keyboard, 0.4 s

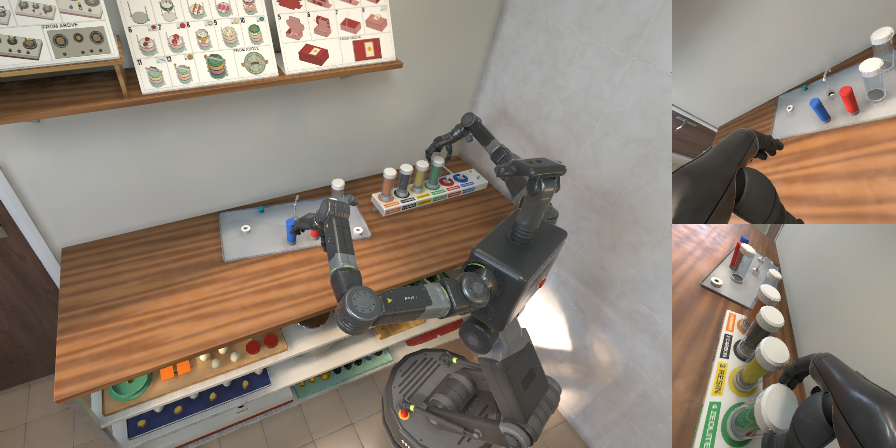R 521 1050 1609, 0 100 -1, -100 0 7, 62, tips 15 8 124, 23 85 125, 6 86 126, -10 40 66, -21 39 60. L -34 955 964, 0 100 0, 70 0 -71, 96, tips 15 12 123, 21 -106 124, 4 -106 125, -13 -107 122, -28 -104 102. Base. Camera 2064, 3 68 74, 100 -4 0

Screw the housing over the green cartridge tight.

R> x9 thumb 0 5 0 index 0 -5 0 middle 0 -5 0 L> d1
